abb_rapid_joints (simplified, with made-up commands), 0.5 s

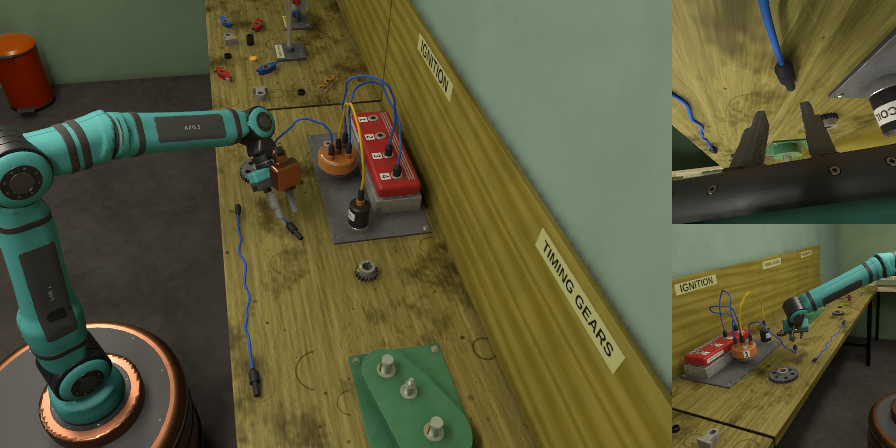R joints -32 1 110 -40 78 108, 617 187 903, 27 -57 -77, 90 44 -1, 35. Camera 513 -836 1884, 16 69 -71, 98 -19 3
MoveAbsJ [-32.4,1.1,110.0,-40.0,78.0,108.5], v10, fine, tool0;
g_MoveTo 34.6;

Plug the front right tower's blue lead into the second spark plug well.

MoveAbsJ [-33.9,1.7,110.9,-42.0,76.7,109.7], v40, fine, tool0;
